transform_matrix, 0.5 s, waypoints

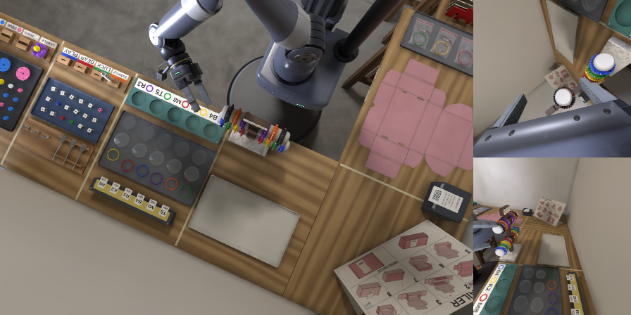R 355 -205 277, 58 77 -28, -43 -1 -90, 110. Base. Camera 512 -11 1108, -6 -4 -100, -41 91 -1
matrix: 0.693 -0.429 0.579 0.355 -0.643 -0.006 0.766 -0.205 -0.325 -0.903 -0.280 0.277; gripper: 0.110
base: 0.000 0.000 0.000

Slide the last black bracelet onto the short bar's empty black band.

matrix: 0.691 -0.431 0.580 0.361 -0.642 0.003 0.767 -0.224 -0.332 -0.902 -0.275 0.283
base: -0.001 0.000 0.000
